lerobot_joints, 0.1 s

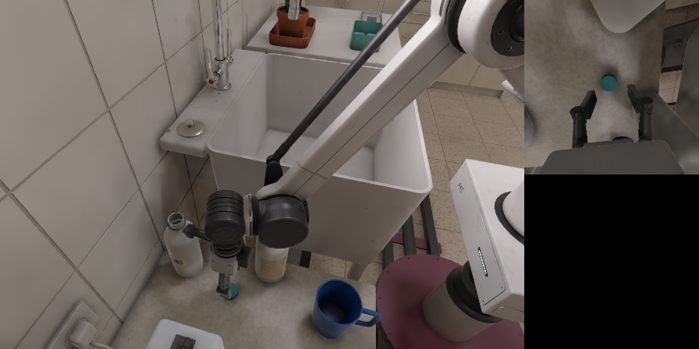R joints -19 56 149 0 90 19, 678 228 53, 0 0 -100, 0 -100 0, 60. Torso joints 179. Camera 538 528 735, 17 -69 -70, -97 -26 3
{"j1.pos": -19.4, "j2.pos": 55.9, "j3.pos": 148.7, "j4.pos": 0.1, "j5.pos": 89.7, "j6.pos": 19.5, "grip.pos": 48, "t1.pos": 178.9}

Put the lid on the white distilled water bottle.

{"j1.pos": -19.7, "j2.pos": 59.0, "j3.pos": 150.2, "j4.pos": 0.1, "j5.pos": 89.7, "j6.pos": 19.8, "grip.pos": 46, "t1.pos": 178.8}
